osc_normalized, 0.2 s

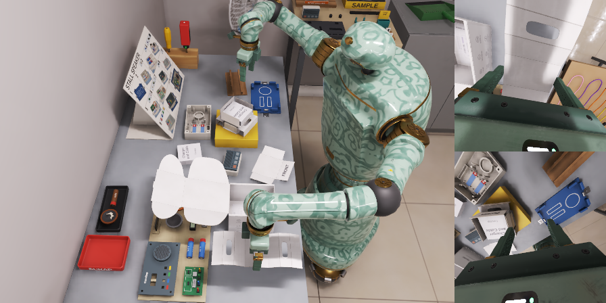R 400 -321 214, 1 0 -100, -71 -70 -1, 68. L 621 360 145, 1 0 -100, 35 93 0, 104. Base. Camera 866 814 1126, -21 -63 -75, -95 32 1

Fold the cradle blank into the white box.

[0.000, 0.000, 0.000, 0.000, 0.000, 0.000, -0.24, -0.150, -0.070, 0.212, -0.009, 0.010, 0.012, -0.85, 0.000, 0.000, 0.000]
